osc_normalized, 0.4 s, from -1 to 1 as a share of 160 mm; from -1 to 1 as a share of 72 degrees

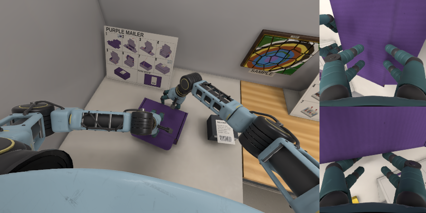R 523 64 882, 6 37 -93, 14 92 38, 36, tips 18 -26 131, 19 26 131, -19 26 131, -19 -26 131. L 374 96 923, 43 -7 -90, -89 15 -44, 39, tips 19 31 130, 19 -24 130, -19 -25 130, -19 31 131. Base. Head 13 59. Camera 119 17 1515, 50 12 -86, 23 -97 0

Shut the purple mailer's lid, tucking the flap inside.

[0.002, 0.000, -0.001, 0.000, 0.000, 0.000, 0.36, 0.004, 0.006, 0.000, 0.000, 0.000, 0.000, 0.000, 0.000, 0.000, 0.000, 0.000, 0.000, -0.053, 0.008, 0.248, 0.023, 0.141, -0.002, 0.18, -0.002, 0.020, 0.000, 0.000, -0.021, 0.003, 0.000, -0.021, 0.003, 0.000, 0.029, 0.001, 0.000, 0.000, 0.000, 0.000, 0.000]
